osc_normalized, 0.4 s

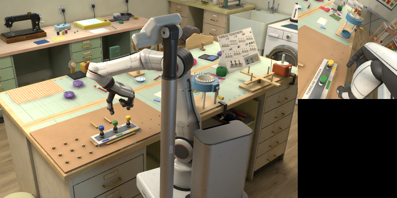R 505 133 199, 13 1 -99, 12 -99 0, 45, tips 22 20 175, 21 112 176, 9 62 105, -14 57 94, -30 56 84. Base. Camera -973 645 1042, 81 -37 -45, -41 -91 0

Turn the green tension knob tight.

[-0.120, -0.029, 0.088, 0.005, 0.002, 0.274, 0.33, 0.000, 0.000, 0.000, 0.000, 0.000, 0.000, 0.000, 0.000, 0.000, 0.000, 0.000, 0.000, 0.000, 0.000, 0.000, 0.000, 0.000, 0.000]
